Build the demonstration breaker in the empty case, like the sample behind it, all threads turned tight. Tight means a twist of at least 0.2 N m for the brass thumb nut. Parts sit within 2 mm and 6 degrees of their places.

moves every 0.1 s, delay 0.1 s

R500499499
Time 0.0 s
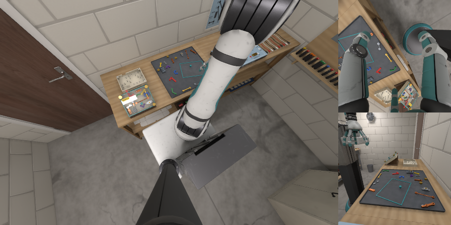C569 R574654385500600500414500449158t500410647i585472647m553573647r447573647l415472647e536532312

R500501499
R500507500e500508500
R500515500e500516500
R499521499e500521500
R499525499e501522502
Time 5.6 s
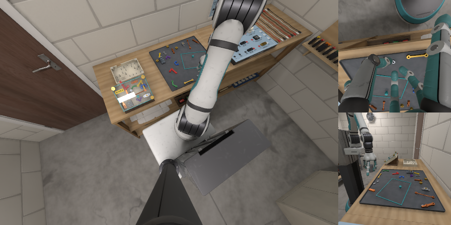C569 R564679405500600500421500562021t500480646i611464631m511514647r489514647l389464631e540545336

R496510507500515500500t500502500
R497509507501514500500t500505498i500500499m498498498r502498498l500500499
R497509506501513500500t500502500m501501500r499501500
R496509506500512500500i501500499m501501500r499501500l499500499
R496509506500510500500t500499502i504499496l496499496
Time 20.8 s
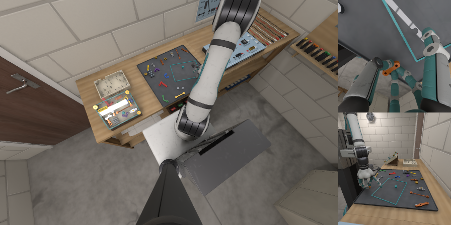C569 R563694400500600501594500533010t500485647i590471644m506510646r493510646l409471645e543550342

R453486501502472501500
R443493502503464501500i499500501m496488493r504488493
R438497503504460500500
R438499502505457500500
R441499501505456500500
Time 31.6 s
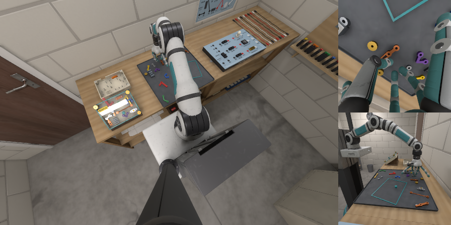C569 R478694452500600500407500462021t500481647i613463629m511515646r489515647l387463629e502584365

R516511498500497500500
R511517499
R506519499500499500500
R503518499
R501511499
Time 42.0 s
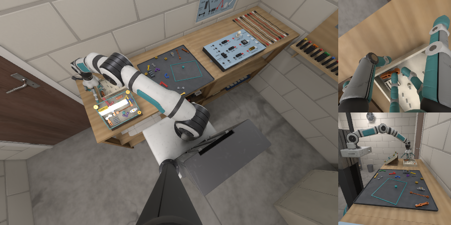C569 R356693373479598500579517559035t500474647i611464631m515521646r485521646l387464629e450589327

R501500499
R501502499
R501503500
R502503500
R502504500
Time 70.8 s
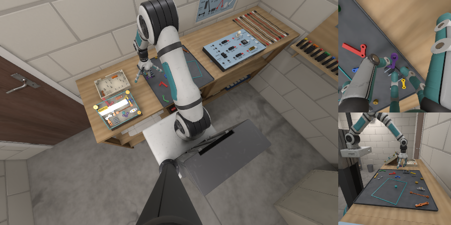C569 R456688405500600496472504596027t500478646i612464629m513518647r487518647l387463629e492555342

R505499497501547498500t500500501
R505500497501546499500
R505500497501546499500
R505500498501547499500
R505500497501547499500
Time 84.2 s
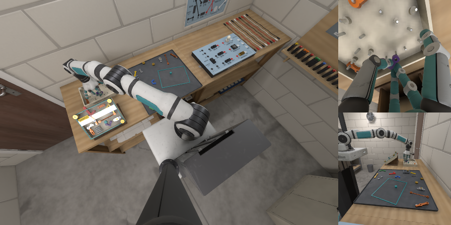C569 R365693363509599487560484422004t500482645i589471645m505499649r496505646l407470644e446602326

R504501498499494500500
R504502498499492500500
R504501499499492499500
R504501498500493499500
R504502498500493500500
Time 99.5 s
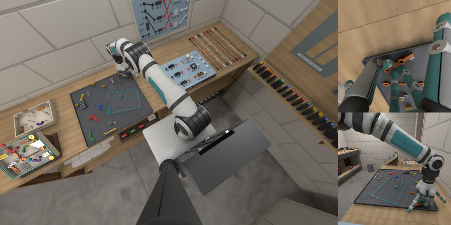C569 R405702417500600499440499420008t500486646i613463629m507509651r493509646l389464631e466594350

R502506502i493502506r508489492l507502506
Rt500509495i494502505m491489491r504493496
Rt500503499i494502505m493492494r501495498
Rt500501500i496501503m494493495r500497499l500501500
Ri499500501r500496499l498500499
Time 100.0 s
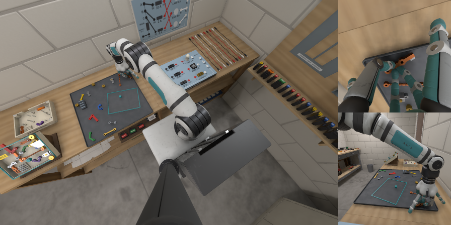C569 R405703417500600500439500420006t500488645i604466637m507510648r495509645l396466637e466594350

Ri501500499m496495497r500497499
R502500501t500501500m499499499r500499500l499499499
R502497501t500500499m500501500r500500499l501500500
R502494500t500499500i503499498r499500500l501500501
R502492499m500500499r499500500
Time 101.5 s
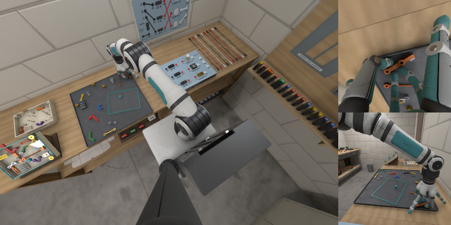C569 R405703418500600500439500420022t500481646i610464632m511516646r489516646l390464632e466595350

Ri502499498
Rl498499498
Rl496499496
Rt500503500m498497500r501498500
Rt500504500m498496500r502497500
Rt500505500
Rt500505500m497495500r502496501
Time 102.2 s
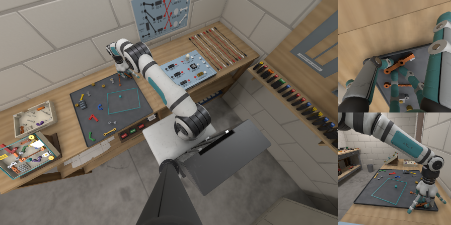C569 R405703417500600500439500420018t500484647i613463629m511514647r490513646l391465633e466594350

R502503500t500505500m496496500r502496501
Rt500501499m496495499r503496500
Rm495495499
Rt500499499m495494499r501499499
hold
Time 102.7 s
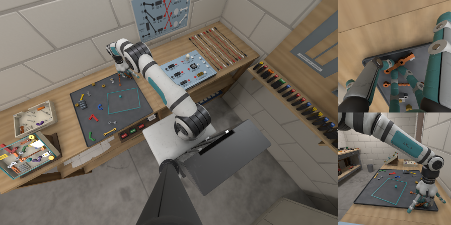C569 R405703417500600499440499420013t500485647i613463629m510512648r493510647l391465633e466594350

Rm495494499
Rm494493499
Rm493492500
Rt500504498m492491498r502497498
Rt500510495i497501503m491489491r506492495l499499499
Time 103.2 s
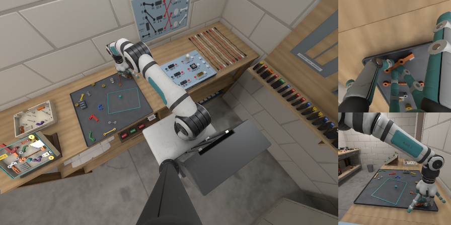C569 R405702417500600499440499420010t500485646i613463629m508509652r493510646l391465633e466594350

Rt500516491i494502505m488485485r509488492l502500502
Ri493503507m488485485l505501504
Rt500507496i494502505m491488490r504492495
Rt500504498i494502505m492489491r503493496
Ri494502504m491488491r504492496l503501502
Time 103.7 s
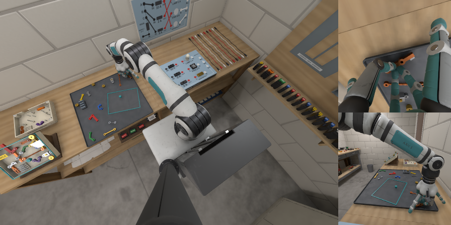C569 R405702418500600500440500420003t500492642i605466636m507509648r496508645l395466636e466594350

Rt500505497r504492495
Rt500506497i497501502m490487490r505491495l503501502
R503502500t500507496i495501503m489486490r505490494l504502503
R503496500i494502503m489485489r506490494l505502503
R502488500500501500500t500509495r506490493
R500478498500502500500t500511493i495502503m489486489r507491493l504501502
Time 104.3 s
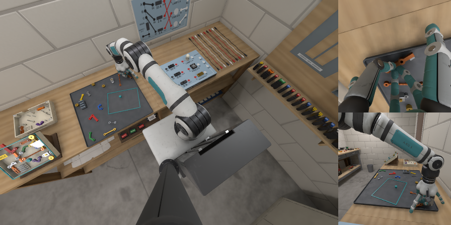C569 R406701417500600500439500420001t500490644i596469642m507506647r495506644l402468641e467592349

R495474495501506500500i495502503l505501503
R490477491501511499500r507492494l505502503
R484484488501517497500l505502503
R479489486502521497500l503501501
R479493484502520498500i499500500
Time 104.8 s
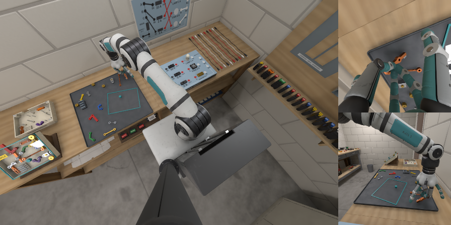C569 R399691413503600502424503435000t500491644i590471645m506501645r494506645l408470644e463589345

R481494485502517498500l502500500
R487497490501512499500i499500500l502500501
R493499494500506500500
R498498498500502500500
R500498499
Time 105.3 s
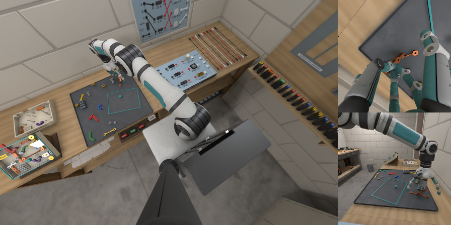C569 R392690408506600503411507454000t500491644i589471645m506502645r494506645l411471645e460592342

hold
hold
B500501500
Rt500494503i524492484m497502504r499503502l476493484 B500504500
Rt500498501i523492485m496500502r501500500l477493484 B500508500
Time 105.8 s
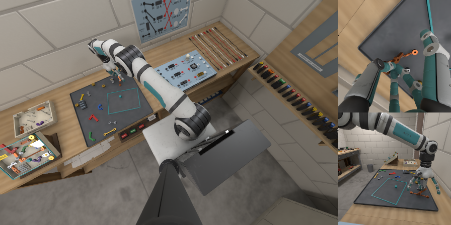C569 R391690408506600503411507454000t500491644i593470643m506502646r494506645l407469643e459593342

Rt500505497i515495490m493496495r505495496l485496490 B500514500
Rt500501501i507498494m496500500r503499500l492497493 B500520500
Rt500501502m497501501r504498501 B500498500
Rt500501502r504498502l497499497
Rt500504501r505495502
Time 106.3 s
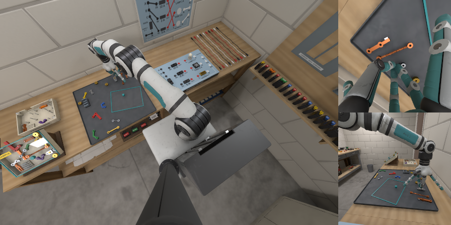C569 R393690408507600503412507454001t500490647i612464630m506503650r493507648l387463629e462592343

Rt500505500
Rt500504499m495498499r505495499
Rt500508495i498501502m491492495r510490494l503501503
Rt500514490i494502505m487486490r514484489l506502505
Rt500517488m485483488r515482487l506502505
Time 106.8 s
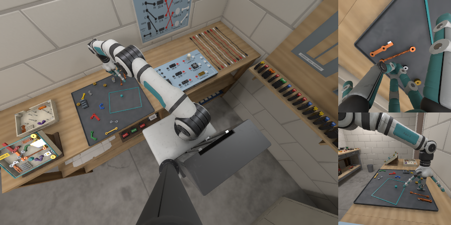C569 R391690408506600503411507454000t500493646i610464631m506503650r494504650l389464631e460592342

Ri494502505m485485488l506502505
Ri494502505r514484488l506502505
Rt500515489i494502505r514485488l506502505
Ri494502504m486487489l506502504
Rt500514489i494502504r514486488l506502504
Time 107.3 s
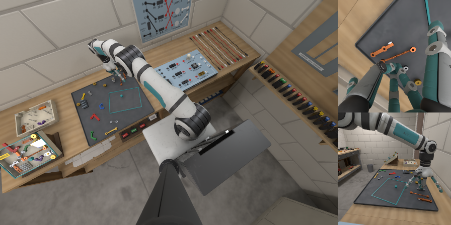C569 R391690408506600503411507454000t500494646i602467639m506502650r494503650l398467638e460592342

Ri494502504l507502504
Ri494502504m486488489r513486489l507502504
Rt500513490m488490491r511489492l506502503
R502495500t500508492i500500499m490493492r509491492l499500500
R502492502t500495498i509497494m499505498r501502497l489497493
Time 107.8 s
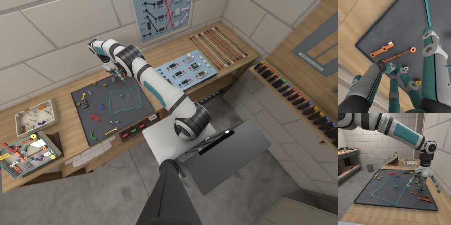C569 R391689408506600503411507454000t500494644i594470643m506502649r494503650l406470643e460592342

R501493510501502502500t500485501i514495490m506515498r493513497l485495489
R501497519501504503500t500484502i512496491m508517499r492514498l485495488
R502502525502507505500t500488503i510497492m506514500r493513500
R502507529503509506500t500496501i507498494r496507500l495498496
R501509522502506505500t500500501m501502500l497499498
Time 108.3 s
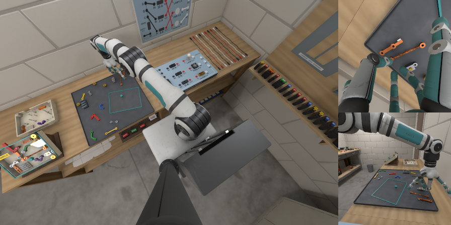C569 R391689419500600505407502463027t500478646i611464631m512518647r487517647l389464630e462599346

R501511512501503503500t500501501r500500499
R501508504t500502501m500499500r501500500
Rr501499500
Rm499499500
R502499499
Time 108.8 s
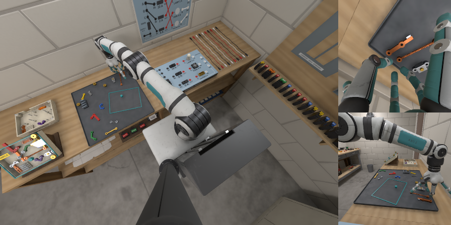C569 R391693422498600506406500466026t500480647i612464629m513518647r487517647l387463629e462604348

Rm499499500
hold
Rt500501500m500499500r501500500
R505499498
R510500497
R514502496
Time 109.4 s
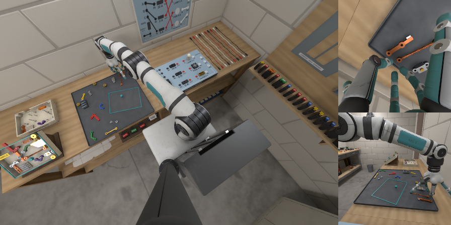C569 R392693422498600506406500465024t500480647i612464629m512516647r488516647l387463629e463601348

R517504495500501500500
R516510496
R512516497
R507519498
R503517498
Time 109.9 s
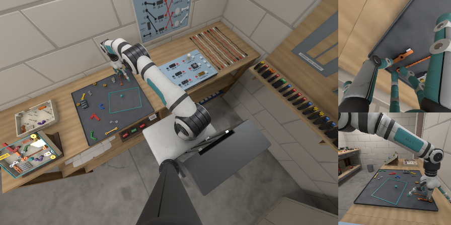C569 R398699420498600506406500466023t500481647i612464629m512516647r489516647l387463629e464596348

R501511499
R501504500
R502503500m499501500
hold
hold
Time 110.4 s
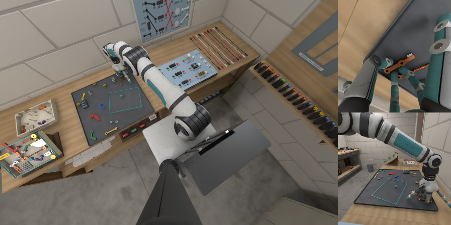C569 R398703420498600506406500466023t500481647i612464629m512515646r489516647l387463629e464599349

Rt500503500m498499500r501498500
Rt500505500m497497500r503496500
hold
Rt500506500r503496500
Rt500505500m496497500r503496500
Rt500506500m496497500r503496500
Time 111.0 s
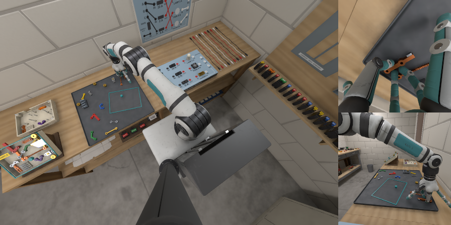C569 R398703420498600506406500466015t500486647i612464629m511514647r491512647l387463629e464599349

Rt500501499m497496500r500499499
Rt500500499m497495500
Rt500505498m498498499r502496498
Rt500513494i497501503m495495496r506492496l502501502
Rt500519490i494502505m492492493r509487493l505502505
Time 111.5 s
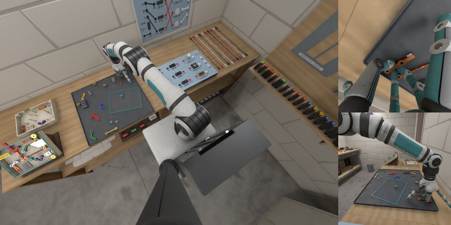C569 R398703420498600506406500466011t500487648i612464629m509511647r492511647l387463629e464599349

Rt500520488m490488491r509485490l507502506
R501503499t500518488i494502505m491488491l507502506
Ri494502505r508484490l506502505
Ri494502505m492488492l506502505
Rt500517489i494502504m493488492r508484490
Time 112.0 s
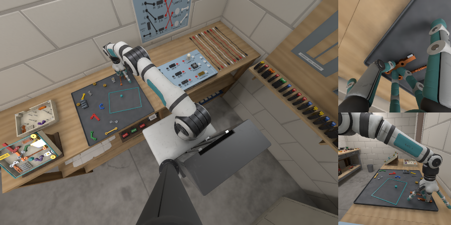C569 R398703420498600506406500466008t500490647i604466637m507511646r494511647l395466637e464599349

Ri494502504l504501503
hold
R501500499i495501503
R501495499
R500487498
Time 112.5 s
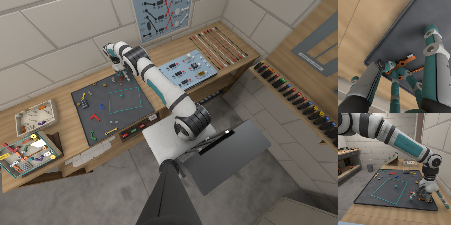C569 R399703420498600506406500466008t500489647i596469642m508511646r494511647l400467640e464598348

R500477497i498501501r507483489
R498473494501499500500
R494477489501497499500
R488483483501495498500i498501501
R483487478501493497500
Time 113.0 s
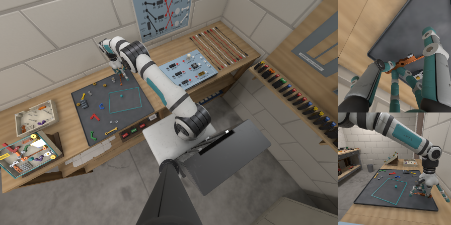C569 R396692417499600508407501463008t500489647i593470643m508511646r494510647l400467640e463590345

R482490475501493496500
R484493478501495497500
R489496484501497498500i498500501m494489493r507482489
R494498490500498499500
R498499495500499500500
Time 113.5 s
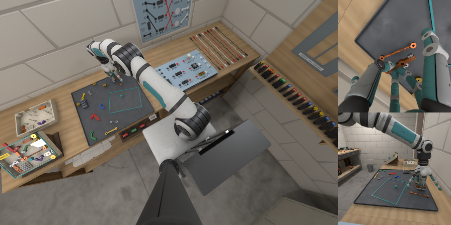C569 R388689406503599510411507455008t500489647i591470644m508511646r494510647l400467640e459589339

hold
hold
hold
B500501500
B500505500
Rt500517490m495488493r507481488 B500510500
